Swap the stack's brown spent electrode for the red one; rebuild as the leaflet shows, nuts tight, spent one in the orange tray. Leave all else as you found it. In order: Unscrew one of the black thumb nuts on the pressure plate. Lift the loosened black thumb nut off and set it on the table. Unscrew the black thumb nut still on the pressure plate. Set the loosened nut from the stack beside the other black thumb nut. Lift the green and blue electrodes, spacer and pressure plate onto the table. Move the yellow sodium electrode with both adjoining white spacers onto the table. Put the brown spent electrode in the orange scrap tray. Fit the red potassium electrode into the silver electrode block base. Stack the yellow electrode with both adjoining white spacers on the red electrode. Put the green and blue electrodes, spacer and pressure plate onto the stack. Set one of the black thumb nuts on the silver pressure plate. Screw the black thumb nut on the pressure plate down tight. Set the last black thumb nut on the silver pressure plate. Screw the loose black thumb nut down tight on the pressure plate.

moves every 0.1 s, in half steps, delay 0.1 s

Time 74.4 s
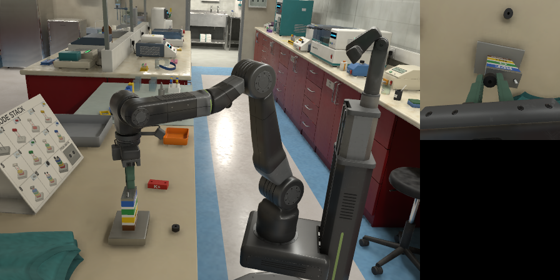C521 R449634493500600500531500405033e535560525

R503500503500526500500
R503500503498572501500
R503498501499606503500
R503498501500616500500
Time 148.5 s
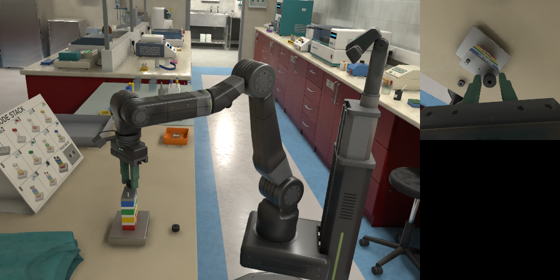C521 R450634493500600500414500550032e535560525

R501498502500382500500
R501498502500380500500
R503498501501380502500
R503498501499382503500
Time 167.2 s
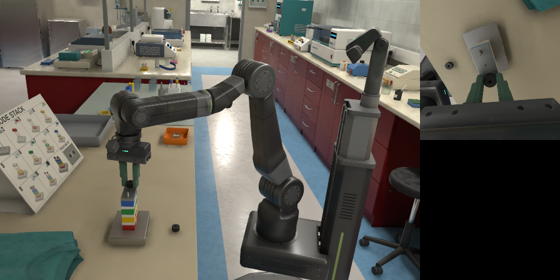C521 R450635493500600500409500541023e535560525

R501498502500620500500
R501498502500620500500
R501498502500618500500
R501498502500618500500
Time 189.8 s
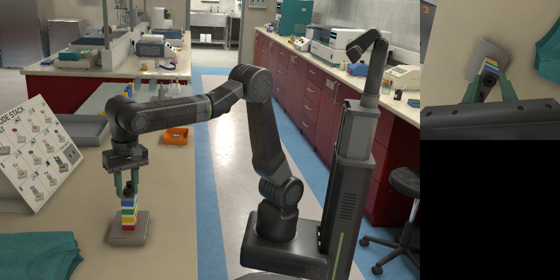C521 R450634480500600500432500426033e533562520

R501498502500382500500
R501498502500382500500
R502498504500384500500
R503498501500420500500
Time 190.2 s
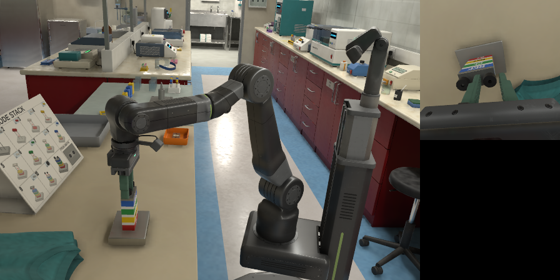C521 R450634481500600500515500401033e533562520

R503500501498468501500
hold
R501498502
R500498500500502500486
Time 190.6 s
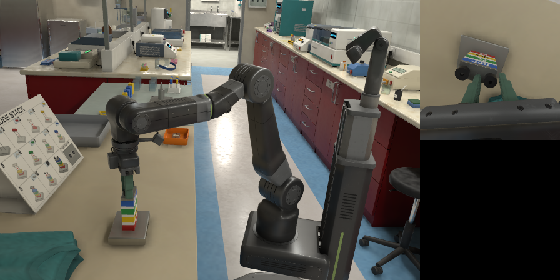C521 R450634481500600500539500408033e533562520

hold
hold
hold
R503498503500502500500
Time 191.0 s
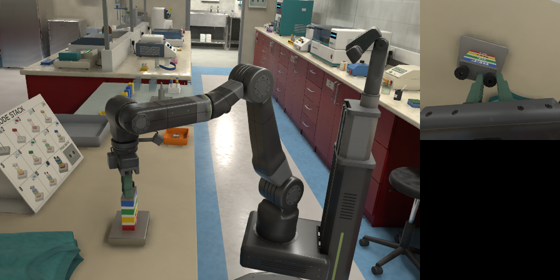C521 R450634480500600500539500408023e533562520

R503498503500540500495
R503498503500588500500
R503498503500614500500
R503498503500620500500
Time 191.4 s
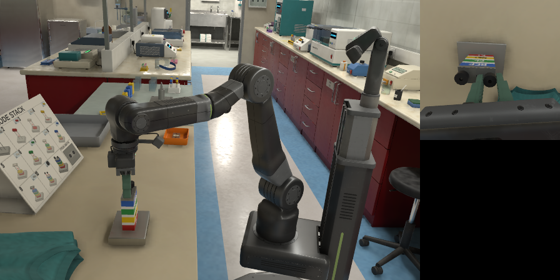C521 R450634481500600500497500400022e533562520

R503498501500620500500
R503498501500620500500
R503498501500620500500
R503498501500618500500
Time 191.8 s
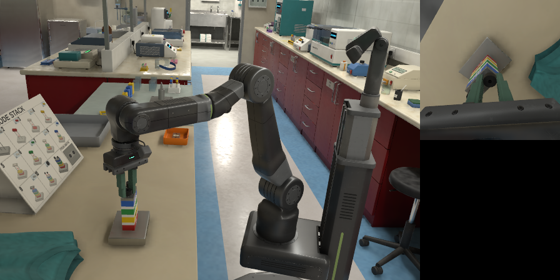C521 R450634481500600500420500440022e533562520

R502498499500618500500
R500498500499620498500
R500498500500620500500
R500496500500620500500
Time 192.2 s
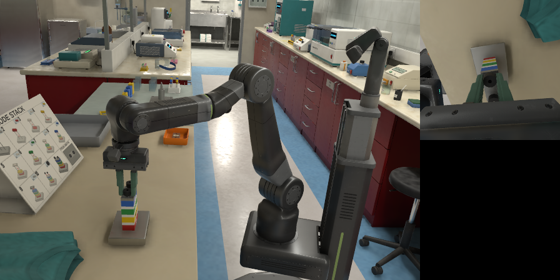C521 R450634481500600500403500526023e533562520

R500496500498618501500
R500496500498618501500
R498496501500620500500
R498496501500620500500
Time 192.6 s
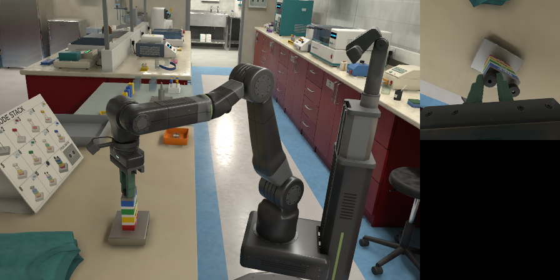C521 R450634481500600500459500591022e533562520

R498496501500620500500
R498496501501620502500
R499496503501618502500
R499496503501618502500
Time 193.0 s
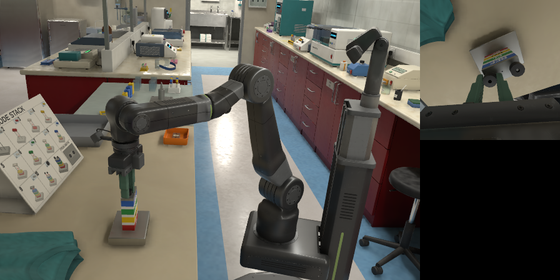C521 R450634480501600500547500588022e533562520

R499496503501620502500
R499496503501620502500
R500496504501620502500
R500496504500620500500
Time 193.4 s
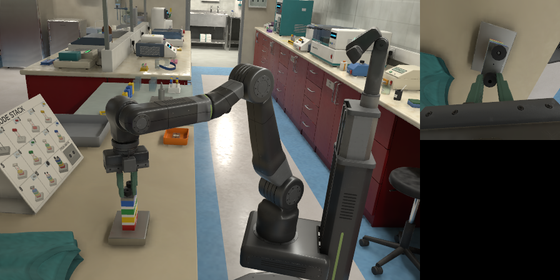C521 R450635480500600500598500519022e533562520

R500496504500618500500
R500496504500616500500
R502496504500580500500
R502496504502532499500
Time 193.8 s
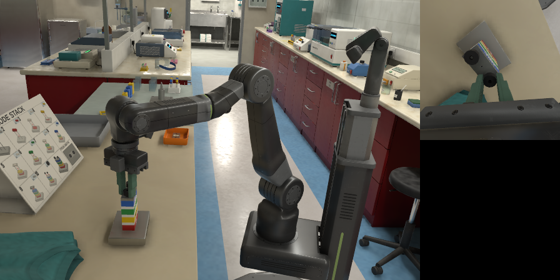C521 R450635480500600499579500438022e533562520

hold
hold
R502496504500498500510
hold
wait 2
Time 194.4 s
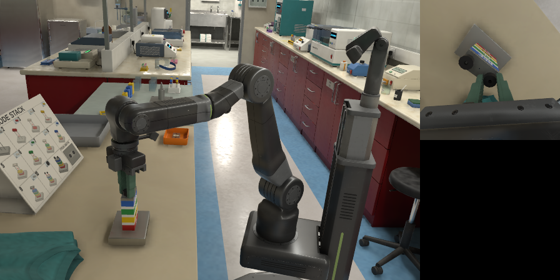C521 R450635480500600500575500433022e533562520

hold
R501498502500500500500
R503500501500496500500
R503498501500460500500
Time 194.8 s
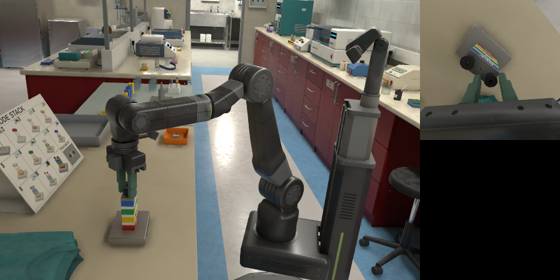C521 R450634481500600500575500434032e533562520

R503498501500412500500
R501498502500386500500
R501498502500382500500
R503498501500382500500
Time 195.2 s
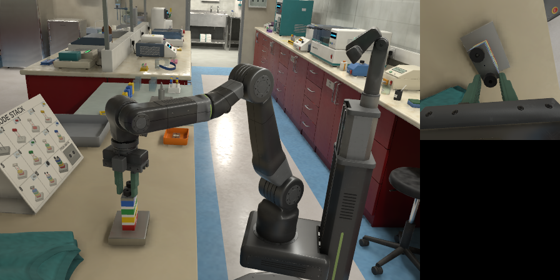C521 R450634481500600500600500493032e533562520

R503500501500380500500
R503498501498380501500
R501498502498382501500
R501498502500382500500
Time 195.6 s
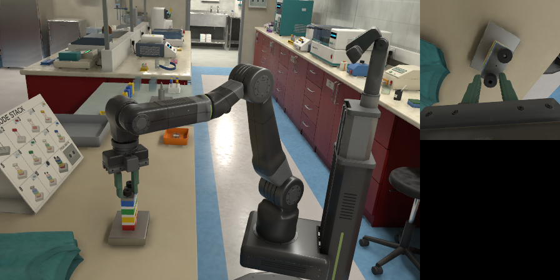C521 R450634480500600500568500574032e533562520

R501500502500380500500
R503498501500380500500
R503498503500382500500
R503498501500382500500
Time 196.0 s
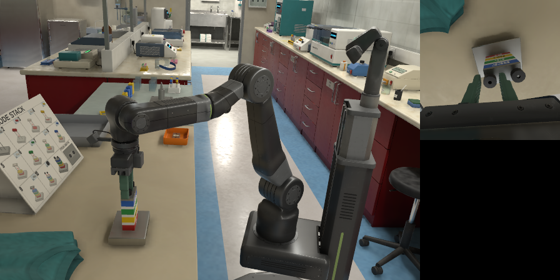C521 R450634481500600500484500599032e533562520

R501498502500380500500
R501498502500380500500
R501498502500382500500
R503498501500382500500
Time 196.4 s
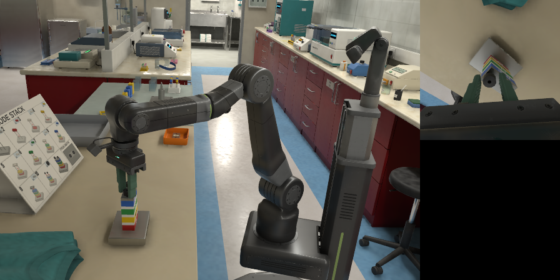C521 R450634481501600500413501549032e533562520

R503498501498380501500
R503498501498380501500
R501498502501382502500
R501500502501382502500
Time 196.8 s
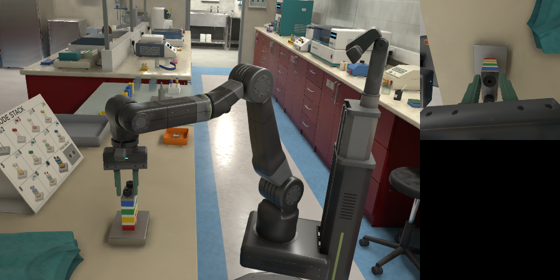C521 R450634481500600500407500463032e533562520

R503500501500380500500
R503498501500380500500
R501498502500382500500
R501498502498382501500
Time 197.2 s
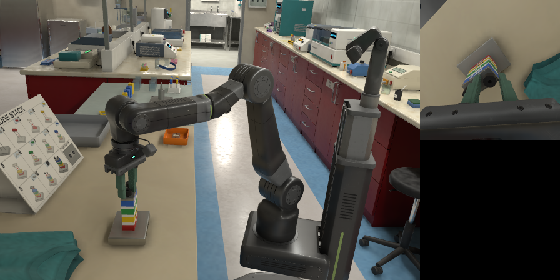C521 R450634480500600500472500404032e533562520

R501498502498384501500
R503498501500420500500
R503498501500468500500
hold
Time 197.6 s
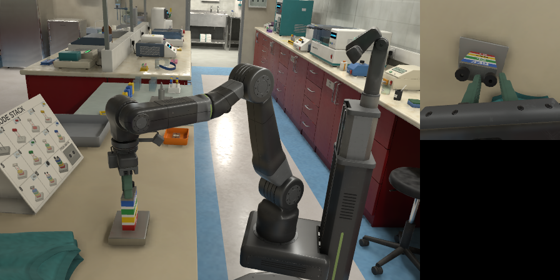C521 R450634480500600500539500408032e533562520

hold
R501500502500500500486
hold
hold
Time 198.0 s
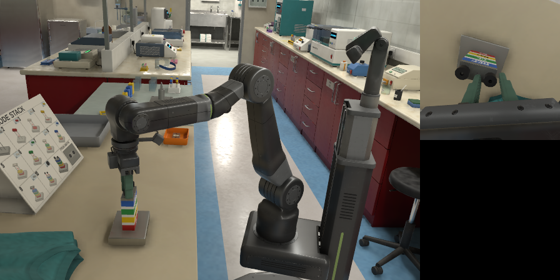C521 R450634481500600500540500408032e533562520

hold
R502498504500504500500
R502498504500542500500
R502498504500588500495
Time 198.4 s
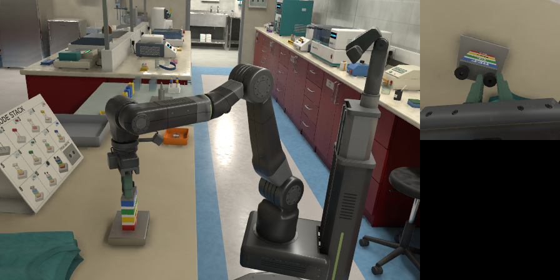C521 R450634480500600500535500406023e533562520

R503498503500614500500
R503498501500620500500
R503498501500620500500
R503498501500618500500
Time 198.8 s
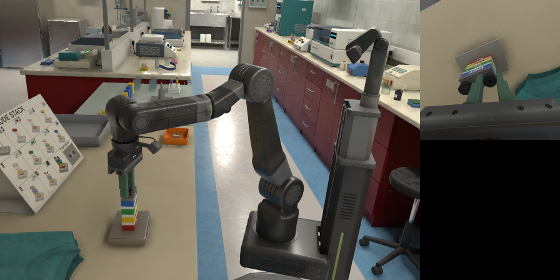C521 R450634481500600500454500411023e533562520

R501498502500618500500
R501498502500620500500
R501498502500620500500
R500498500500620500500
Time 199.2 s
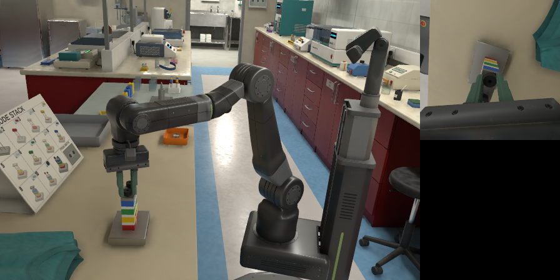C521 R450634481500600500402500481023e533562520

R500498500499618498500
R500498500499618498500
R500498500500620500500
R500498500500620500500
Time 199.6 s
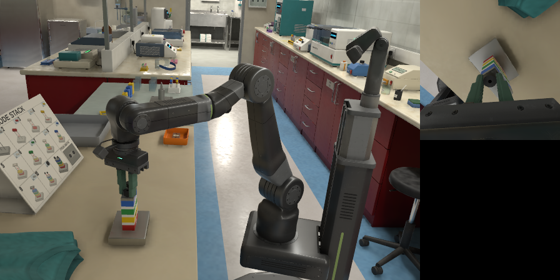C521 R450635481500600500424500565023e533562520

R498498501500620500500
R498498501500618500500
R498498501500618500500
R499498503501620502500
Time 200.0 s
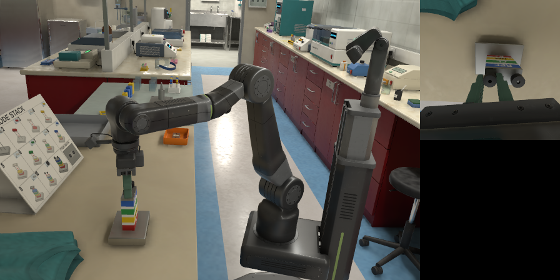C521 R450635480501600500503500600023e533562520

R499498503501620502500
R499498503501620502500
R499498503500620500500
R499498503500618500500
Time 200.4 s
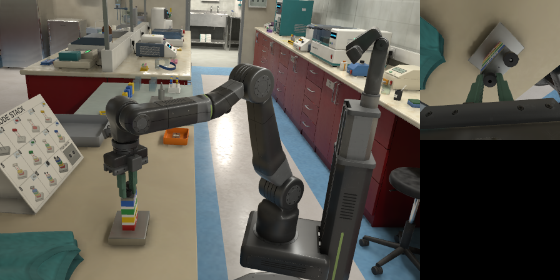C521 R450635480500600500580500560023e533562520

R500498504501618502500
R500498504500620500500
R500498504500620500500
R500498504502616499500
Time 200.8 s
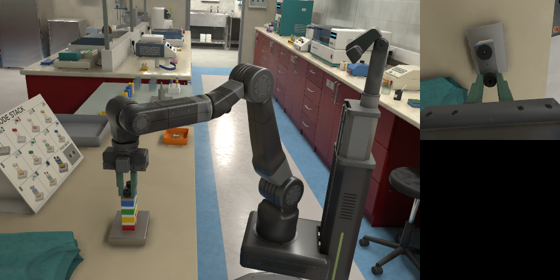C521 R450635480500600499597500474023e533562520

R502498504502578499500
R502498504500532500500
hold
hold
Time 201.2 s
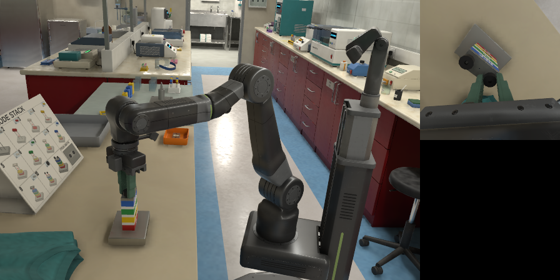C521 R450635480500600500575500433023e533562520

R502498504500500500510
hold
hold
hold
R501498502500494500500
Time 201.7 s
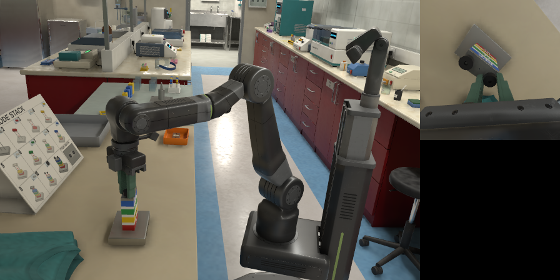C521 R450635481500600500574500433033e533562520

R503498501500458500500
R503498501500412500500
R503498501500388500500
R501500502500382500500
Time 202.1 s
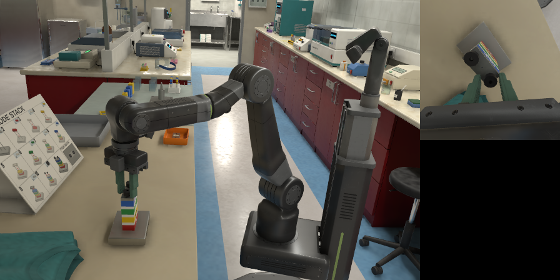C521 R450634481500600500596500471033e533562520

R501500502500380500500
R501498502500380500500
R503498501500382500500
R503498501500382500500
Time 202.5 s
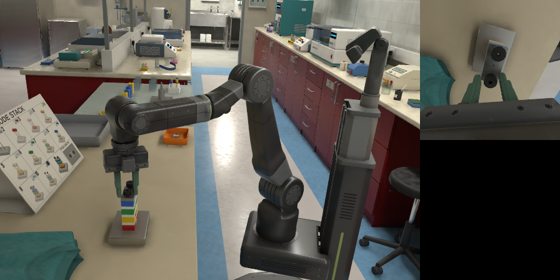C521 R450635481500600500582500557033e533562520

R503498501498380501500
R501498502498380501500
R501498502500382500500
R501498502500382500500
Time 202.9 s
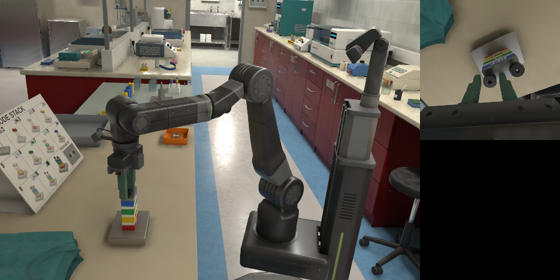C521 R450635481500600500507500600033e533562520

R503498501500380500500
R503498501500380500500
R503498501500382500500
R501500502500382500500
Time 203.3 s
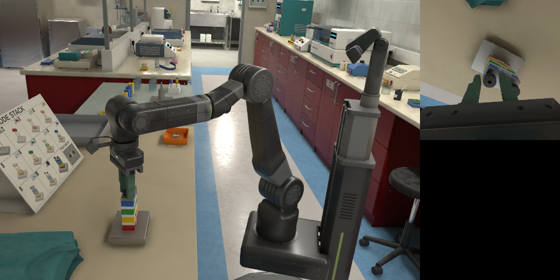C521 R450634480501600500426500567033e533562520

R501498502500380500500
R501498502498380501500
R503498501498382501500
R503498503501382502500
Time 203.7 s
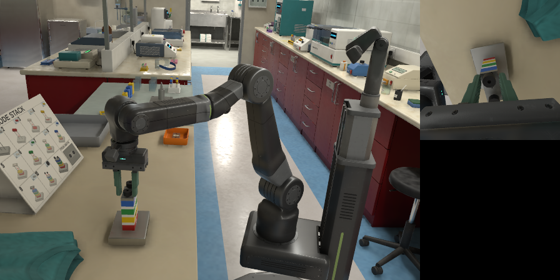C521 R450635481501600500401501484033e533562520

R503498501501380502500
R501498502500380500500
R501500502500382500500
R501500502500382500500
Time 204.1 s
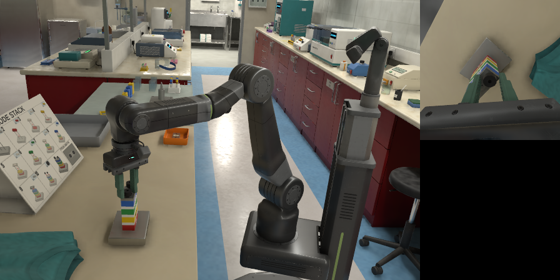C521 R450634481500600500451500413033e533562520

R503498501500380500500
R503498501498384501500
R503498501498422501500
R501498502500468500500
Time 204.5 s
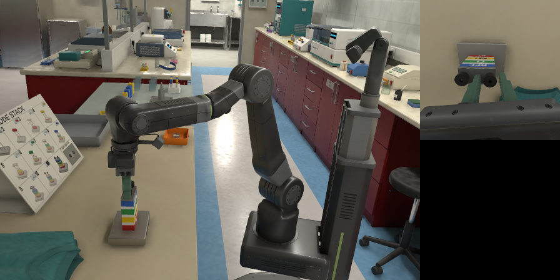C521 R450635481500600500533500406033e533562520

hold
hold
R503498501500502500486
hold
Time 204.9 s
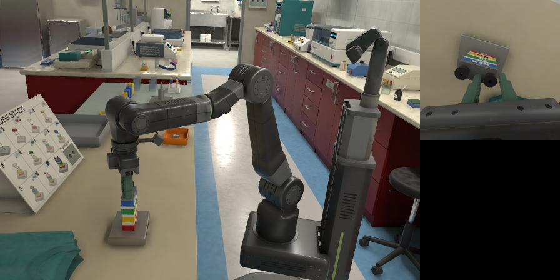C521 R450635481500600500539500408033e533562520

hold
hold
R501498502500502500500
R501498502500540500500
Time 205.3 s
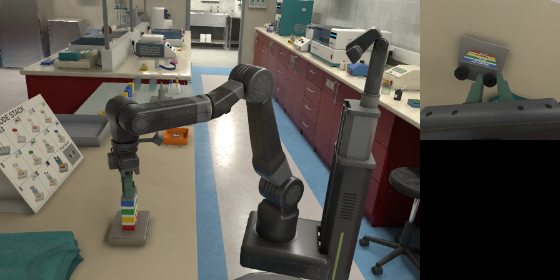C521 R450635480500600500539500408023e533562520

R501498502500588500495
R501498502500614500500
R501498502500618500500
R501498502500618500500
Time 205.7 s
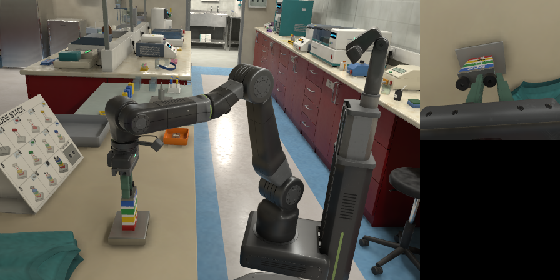C521 R450635481501600500475500403023e533562520

R501498502500620500500
R501498502500620500500
R501498502500618500500
R501498502500618500500
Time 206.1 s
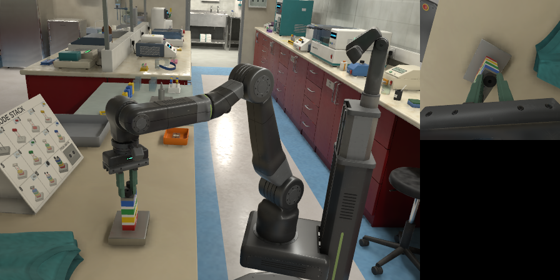C521 R450635481500600500409500459023e533562520

R501498502500620500500
R501498502500620500500
R500498500500618500500
R500498500500618500500
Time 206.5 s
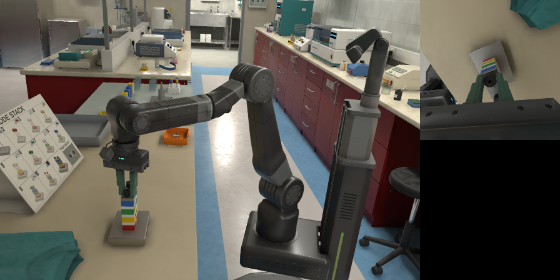C521 R450635481500600500411500546023e533562520

R500500500500620500500
R499500503500620500500
R499500503500620500500
R499500503500620500500
